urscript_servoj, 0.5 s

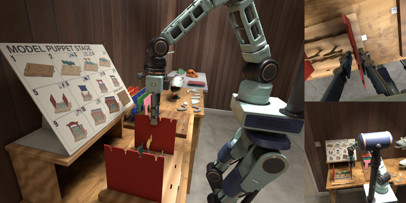R joints -30 30 2 102 0 48 32, 449 259 159, 0 2 -100, 0 -100 -2, 20. Torso joints 401. Base. Camera 302 857 448, 25 -91 -33, -96 -27 3
servoj([-0.5151, 0.5177, 0.0361, 1.7865, 0.0011, 0.8311, 0.5500])
rq_move(218)
set_torso([0.401])
set_base([0.000, 0.000, 0.0000])

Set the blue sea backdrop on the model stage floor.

servoj([-0.4907, 0.4599, 0.0377, 1.7576, 0.0037, 0.9178, 0.5179])
